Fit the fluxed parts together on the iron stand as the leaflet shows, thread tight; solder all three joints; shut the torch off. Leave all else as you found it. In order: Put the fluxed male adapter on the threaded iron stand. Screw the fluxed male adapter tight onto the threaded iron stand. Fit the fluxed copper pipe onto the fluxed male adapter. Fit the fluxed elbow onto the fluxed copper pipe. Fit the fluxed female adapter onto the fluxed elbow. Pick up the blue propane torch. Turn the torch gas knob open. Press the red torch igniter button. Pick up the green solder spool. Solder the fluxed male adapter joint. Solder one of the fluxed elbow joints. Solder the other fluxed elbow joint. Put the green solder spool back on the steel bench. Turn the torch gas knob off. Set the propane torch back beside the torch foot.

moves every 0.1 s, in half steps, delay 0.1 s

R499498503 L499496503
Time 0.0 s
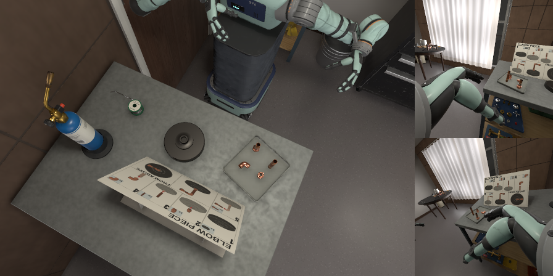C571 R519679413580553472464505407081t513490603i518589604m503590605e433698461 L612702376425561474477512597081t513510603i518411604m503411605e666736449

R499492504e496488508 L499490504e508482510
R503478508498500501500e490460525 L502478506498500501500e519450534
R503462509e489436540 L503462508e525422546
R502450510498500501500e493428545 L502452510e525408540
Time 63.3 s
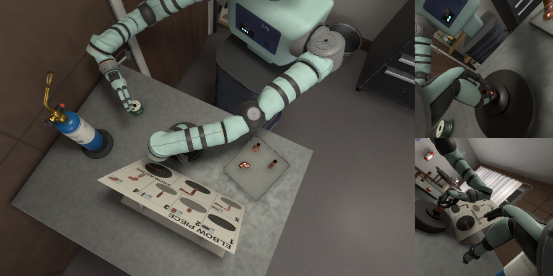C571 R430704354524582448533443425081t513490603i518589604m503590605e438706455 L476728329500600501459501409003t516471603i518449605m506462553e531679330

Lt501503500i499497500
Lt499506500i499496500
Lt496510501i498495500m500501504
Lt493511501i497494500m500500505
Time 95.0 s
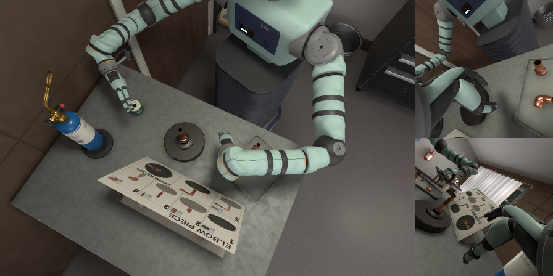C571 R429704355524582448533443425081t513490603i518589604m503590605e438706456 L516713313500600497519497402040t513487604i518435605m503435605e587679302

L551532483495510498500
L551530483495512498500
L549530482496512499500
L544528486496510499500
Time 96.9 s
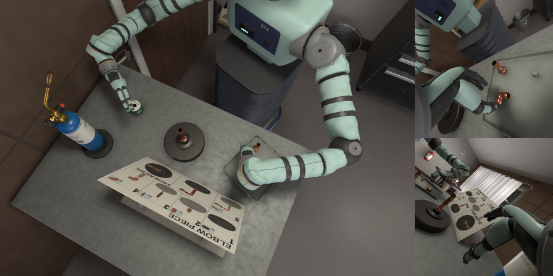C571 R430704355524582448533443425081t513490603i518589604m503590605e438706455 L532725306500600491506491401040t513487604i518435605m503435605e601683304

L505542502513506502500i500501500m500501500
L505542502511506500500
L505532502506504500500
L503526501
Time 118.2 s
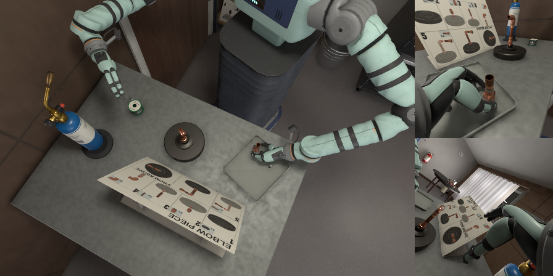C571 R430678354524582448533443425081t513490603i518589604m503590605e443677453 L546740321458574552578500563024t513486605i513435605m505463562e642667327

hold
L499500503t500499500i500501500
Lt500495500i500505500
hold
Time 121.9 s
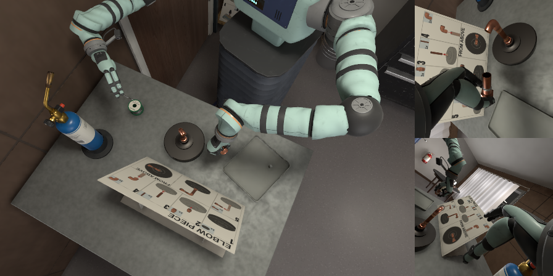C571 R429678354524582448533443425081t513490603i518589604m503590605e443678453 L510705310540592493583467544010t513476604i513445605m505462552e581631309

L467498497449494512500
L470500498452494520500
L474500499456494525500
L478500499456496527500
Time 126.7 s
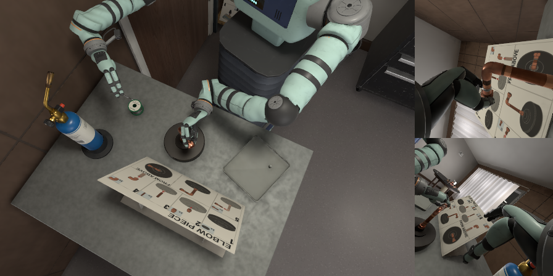C571 R429678355524582448532443425081t513490603i518589604m503590605e443678453 L483706316498548413560570538010t513476604i513445605m505462552e550660326

L495496510
hold
hold
hold
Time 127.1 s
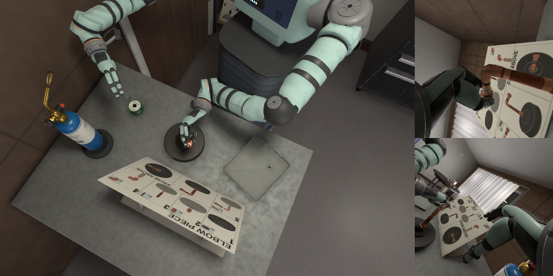C571 R430678354524582448533443425081t513490603i518589604m503590605e443678453 L483706317499548412560570538010t512476604i513445605m505462552e549661327

hold
L500496506497500499500
L500496506495500498500
L500494506494498496500
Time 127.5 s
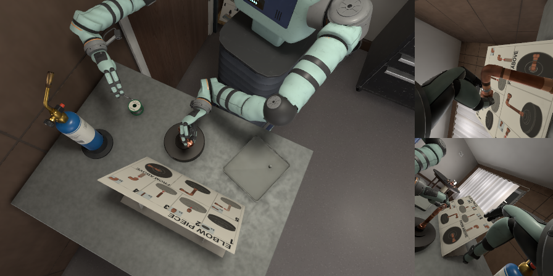C571 R429678354524582448533443425081t513490603i518589604m503590605e443678453 L483706317499547412561570537010t512476604i513445605m505462552e549661327

L502494506492498496500
L501494504492498496500
L503496501492496495500e502514506
L504496501494498496500
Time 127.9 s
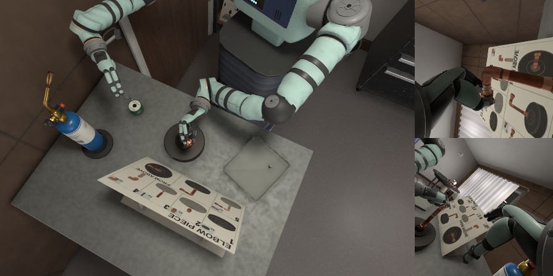C571 R429678355524582448532443425081t513490603i518589604m503590605e443678453 L482705318502542409562570534010t513476604i513445605m505462552e548663328

L503496501497500499500
L501498504
L500498506
L500496506
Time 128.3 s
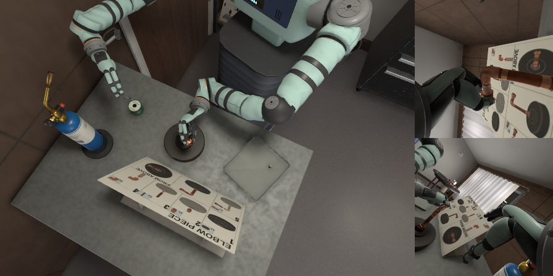C571 R429678355524582448533443425081t513490603i518589604m503590605e443677453 L482705318503540409563570533010t513476604i513445605m505462552e548665329

L500496506
hold
hold
hold
L501498504
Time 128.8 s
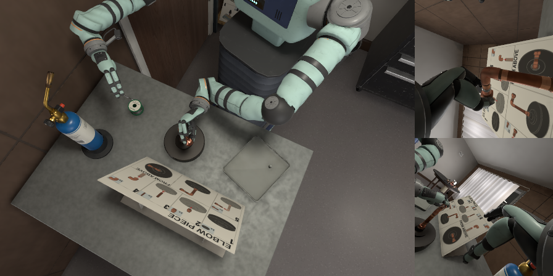C571 R429678354524582448533443425081t513490603i518589604m503590605e443677453 L482705318503540409563570533010t512476604i513445605m505462552e548665329

L503498501501498502500
L504498501503498501500
L504500501503500501500
L504500499503500503500
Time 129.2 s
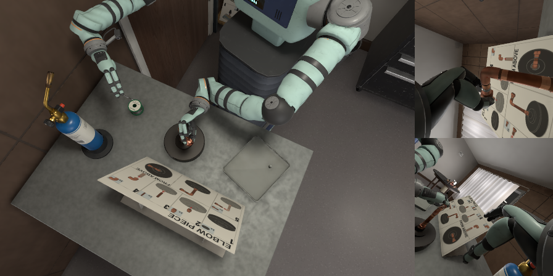C571 R429678355524582448532443425081t513490603i518589604m503590605e443677453 L483705318504541409562570535010t512476604i513445605m505462552e549666329

L506500498503500503500
L506500498503500501500
L506498498503500501500
L504498501
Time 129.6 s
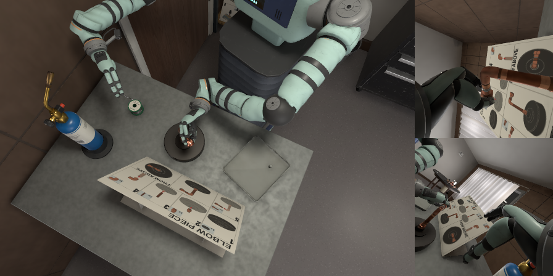C571 R429678355524582448532443425081t513490603i518589604m503590605e443677453 L483706317503543410561570536010t512476604i513445605m505462552e549665328

L503498501
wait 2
L503498501501500502500
L503498501503500503500
L503500501505500502500
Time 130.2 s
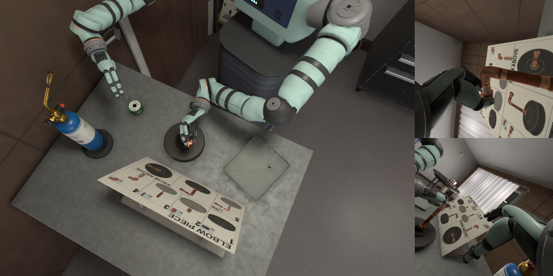C571 R429678355524582448533443425081t513490603i518589604m503590605e443677453 L483706317503544410561571537010t513476604i513445605m505462552e549665328

hold
L503500503503500501500
L503500503503500503500
Lt503485496
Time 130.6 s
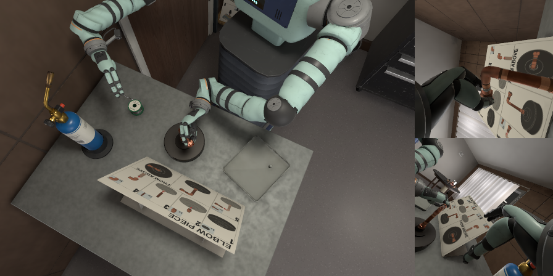C571 R429678355524582448533443425081t513490603i518589604m503590605e443677453 L483706317502546411560570539010t512475604i513444605m505462552e550665328

hold
hold
hold
L503500501
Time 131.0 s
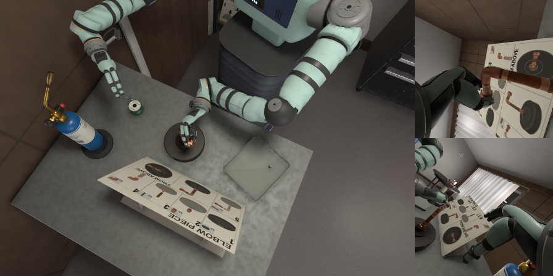C571 R429678355524582448533443425081t513490603i518589604m503590605e443677453 L483706317502547412559571539010t512475604i512444605m505462552e550666327

L503500501503500501500
L503500501505500502500
L503502501507500502500
hold
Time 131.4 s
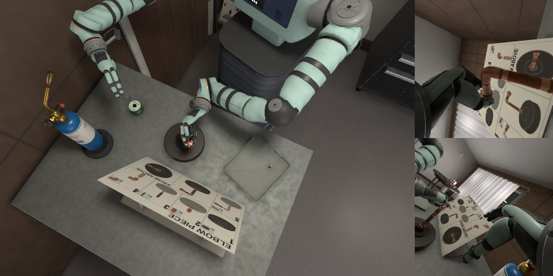C571 R429678355524582448533443425081t513490603i518589604m503590605e443677453 L483706317502549413558570540010t512475604i512444605m505462552e550665327

L501502504504500501500
L501502502505500502500
hold
hold
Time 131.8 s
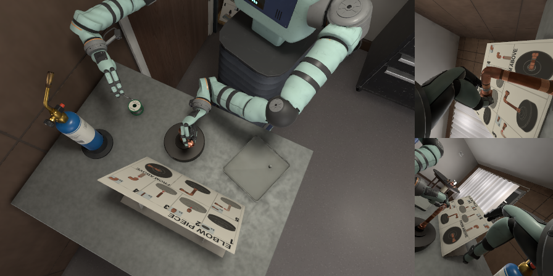C571 R430678355524582448533443425081t513490603i518589604m503590605e443677453 L483707317501552414558570543010t511475604i512443606m505462552e551665327

hold
hold
L501502504499500498500
L501500504497498497500
L501498504494498496500
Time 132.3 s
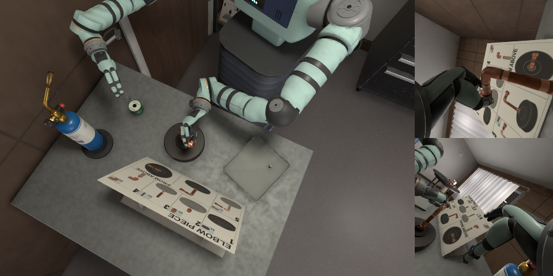C571 R429678355524582448533443425081t513490603i518589604m503590605e443677453 L483707317502551414558570542010t511475604i512443606m505462552e551665327

L499496504492498495500
L499494504492498495500
L502494506490498495500
L502494506490498495500
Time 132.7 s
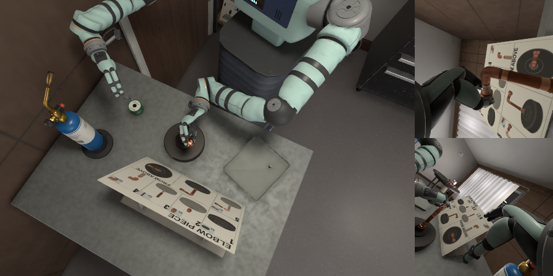C571 R429678355524582448532443425081t513490603i518589604m503590605e443677453 L483706318505545411560570539010t512475604i513444605m505462552e550667328

L501492504492498495500e498512507
L501494502494498496500
L503496501495498498500
L503496503
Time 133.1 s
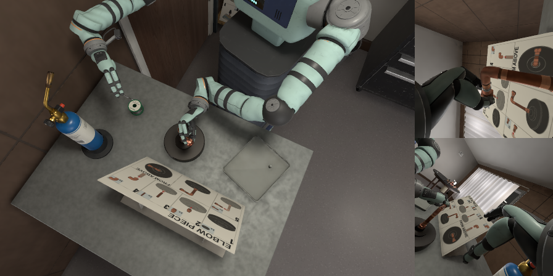C571 R429678355524582448532443425081t513490603i518589604m503590605e443677453 L483705318508540409562570536010t513476604i513444605m505462552e550669330

L501496504
hold
hold
hold
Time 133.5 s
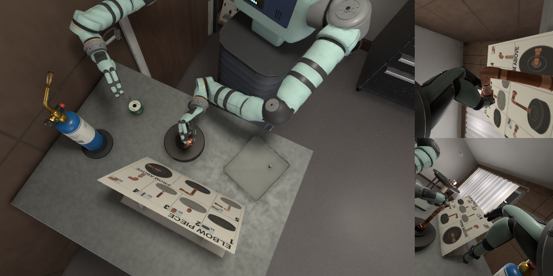C571 R429678355524582448533443425081t513490603i518589604m503590605e443677453 L483705318508539408562570536010t513476604i513445605m505462552e549670330

Rt500499500i500501500
Rt500494498i500507497m500504498
Rt498487493i500514492m500511494
Rt499483489i500518487m500515490
Rt500485489i500515489m500515489
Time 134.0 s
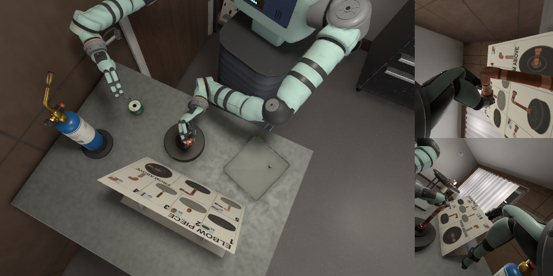C571 R429678355524582448533443425081t512480599i518598600m503597601e443677453 L483705318508539408562570536010t513476604i513445605m505462552e549670330

Rt501491492i500510491m500511491
Ri500504496
hold
hold
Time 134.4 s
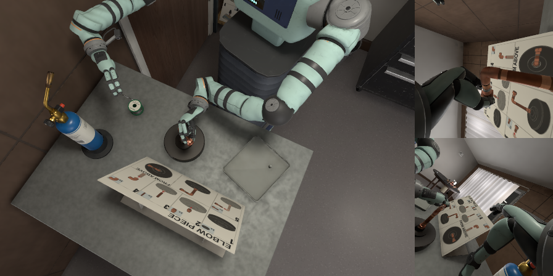C571 R429678355524582448533443425081t512469590i518610590m503610591e443677453 L483705318508539408562570536010t513476604i513445605m505462552e549670330

R495498504496508489500 Lt500492498i501509497
R488498507494516477500 Lt500501500i500501500
R480498509490522467500 Li500499500
R476500511488528462500 Lt500501500i500498500
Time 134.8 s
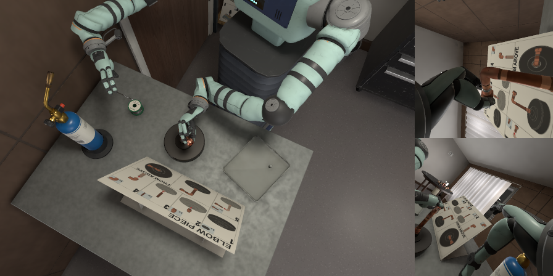C571 R427678355530577443519437425081t513469589i518610590m503611591e444679455 L483705318508539408562570536013t513478605i513444605m505462552e549670330

R476500511489528459500 Lt500501500i500498500
R478500510489528457500 Lt500502500i500497500
R478500510487530458500 Lt500508500i500492500m500501504
R478500510487530458500 L506496500t500511500i500490500m500502506
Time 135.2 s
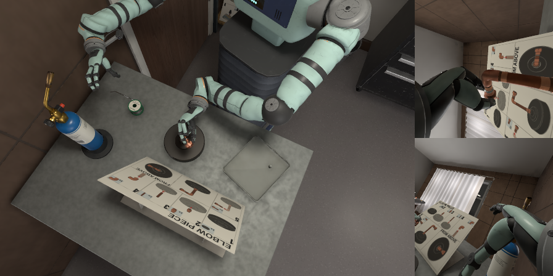C571 R421678357538560430481431431081t513469589i518610590m503611591e448687460 L483705319508539408562570536016t513480605i513441605m505462553e549670330

R478500510487528458500 L520486497m500502506
R480500509487528458500 L534474494m500500505e536508476
R480500509489528457500 L540466492500502500500m500499504e547510472
R480500509489528457500 L542462491502504499500e547502470
